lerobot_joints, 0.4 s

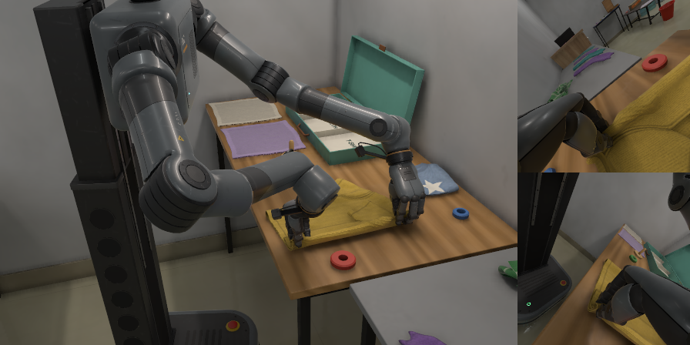R joints 20 67 -56 122 85 -51 -62, 352 -147 28, 2 1 -100, -25 97 0, 0, tips 15 39 125, 24 51 125, 6 52 125, -13 48 121. L joints 48 4 -43 51 61 -55 -44, 617 -78 26, 0 0 -100, -24 97 0, 0, tips 16 -35 124, 24 -52 125, 6 -51 125, -13 -47 121. Torso joints 721. Base. Camera 298 -1072 725, -2 88 -48, 100 0 -5
{"right_j1.pos": 20.0, "right_j2.pos": 66.8, "right_j3.pos": -56.5, "right_j4.pos": 122.4, "right_j5.pos": 84.8, "right_j6.pos": -50.8, "right_j7.pos": -61.9, "right_grip.pos": 0, "right_thumb_x.pos": 14.7, "right_thumb_y.pos": 38.8, "right_thumb_z.pos": 124.5, "right_index_x.pos": 23.8, "right_index_y.pos": 51.1, "right_index_z.pos": 125.1, "right_middle_x.pos": 5.6, "right_middle_y.pos": 52.2, "right_middle_z.pos": 125.5, "right_ring_x.pos": -12.6, "right_ring_y.pos": 47.8, "right_ring_z.pos": 120.9, "left_j1.pos": 48.4, "left_j2.pos": 4.4, "left_j3.pos": -42.9, "left_j4.pos": 50.9, "left_j5.pos": 61.5, "left_j6.pos": -55.2, "left_j7.pos": -44.3, "left_grip.pos": 0, "left_thumb_x.pos": 16.5, "left_thumb_y.pos": -35.5, "left_thumb_z.pos": 124.2, "left_index_x.pos": 23.9, "left_index_y.pos": -51.6, "left_index_z.pos": 125.3, "left_middle_x.pos": 5.6, "left_middle_y.pos": -51.4, "left_middle_z.pos": 125.3, "left_ring_x.pos": -12.6, "left_ring_y.pos": -47.5, "left_ring_z.pos": 121.4, "t1.pos": 720.8, "forward.pos": 0.0, "left.pos": 0.0, "turn_left.pos": 0.0}

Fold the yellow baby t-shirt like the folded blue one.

{"right_j1.pos": 20.1, "right_j2.pos": 66.9, "right_j3.pos": -56.4, "right_j4.pos": 122.5, "right_j5.pos": 85.0, "right_j6.pos": -50.9, "right_j7.pos": -61.9, "right_grip.pos": 42, "right_thumb_x.pos": 16.8, "right_thumb_y.pos": 15.4, "right_thumb_z.pos": 123.7, "right_index_x.pos": 25.8, "right_index_y.pos": 74.4, "right_index_z.pos": 125.2, "right_middle_x.pos": 5.6, "right_middle_y.pos": 72.6, "right_middle_z.pos": 125.3, "right_ring_x.pos": -14.8, "right_ring_y.pos": 75.2, "right_ring_z.pos": 121.1, "left_j1.pos": 48.4, "left_j2.pos": 4.4, "left_j3.pos": -42.8, "left_j4.pos": 51.0, "left_j5.pos": 61.5, "left_j6.pos": -55.3, "left_j7.pos": -44.2, "left_grip.pos": 40, "left_thumb_x.pos": 16.6, "left_thumb_y.pos": -16.0, "left_thumb_z.pos": 123.2, "left_index_x.pos": 25.9, "left_index_y.pos": -74.2, "left_index_z.pos": 124.4, "left_middle_x.pos": 5.6, "left_middle_y.pos": -71.5, "left_middle_z.pos": 123.8, "left_ring_x.pos": -14.8, "left_ring_y.pos": -75.3, "left_ring_z.pos": 121.6, "t1.pos": 720.8, "forward.pos": 0.0, "left.pos": 0.0, "turn_left.pos": 0.0}
